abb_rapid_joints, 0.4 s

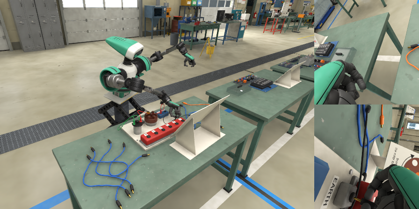R joints 112 16 -123 104 -145 77 -130, 565 -58 67, 45 -66 -60, 78 61 -8, 1, tips 17 34 106, 19 56 109, 7 44 67, -10 42 59, -21 40 54. L joints 53 93 -12 110 79 -90 39, 448 457 325, 1 -1 -100, -92 -39 0, 16, tips 18 -25 106, 17 -68 108, 6 -44 74, -10 -40 66, -21 -39 60. Torso joints 213. Base. Camera 1053 -1311 917, -41 77 -48, 87 49 4
T_ROB_R: MoveAbsJ [111.5,15.7,-123.3,104.2,-144.9,76.9,-130.4], vmax, fine, tool0;
T_ROB_R: g_MoveTo 0.5;
T_ROB_R: Set_thumb [17.3,34.5,106.0];
T_ROB_R: Set_index [18.9,56.3,108.5];
T_ROB_R: Set_middle [6.6,43.7,67.1];
T_ROB_R: Set_ring [-9.8,41.8,59.5];
T_ROB_R: Set_little [-21.2,40.3,53.6];
T_ROB_L: MoveAbsJ [52.5,92.9,-11.6,110.0,79.3,-90.3,38.9], vmax, fine, tool0;
T_ROB_L: g_MoveTo 15.8;
T_ROB_L: Set_thumb [17.6,-25.2,106.0];
T_ROB_L: Set_index [17.5,-68.1,107.7];
T_ROB_L: Set_middle [6.4,-43.9,73.9];
T_ROB_L: Set_ring [-10.0,-40.2,66.2];
T_ROB_L: Set_little [-21.4,-39.1,59.7];
Set_torso [213.4];
Set_base [0.0,0.0,0.0];

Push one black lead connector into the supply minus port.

T_ROB_R: MoveAbsJ [111.4,16.0,-123.1,104.1,-144.6,76.3,-130.5], vmax, fine, tool0;
T_ROB_R: g_MoveTo 0.0;
T_ROB_R: Set_thumb [18.5,40.4,103.1];
T_ROB_R: Set_index [19.3,50.8,106.0];
T_ROB_R: Set_middle [6.6,44.8,64.6];
T_ROB_R: Set_ring [-9.8,42.8,56.9];
T_ROB_R: Set_little [-21.3,41.4,52.0];
T_ROB_L: MoveAbsJ [52.5,92.7,-11.4,110.0,79.2,-90.5,38.9], vmax, fine, tool0;
T_ROB_L: g_MoveTo 15.9;
T_ROB_L: Set_thumb [17.5,-25.5,106.0];
T_ROB_L: Set_index [17.5,-68.1,107.6];
T_ROB_L: Set_middle [6.4,-43.8,74.2];
T_ROB_L: Set_ring [-10.0,-40.2,66.3];
T_ROB_L: Set_little [-20.8,-39.2,58.9];
Set_base [0.0,0.2,0.0];
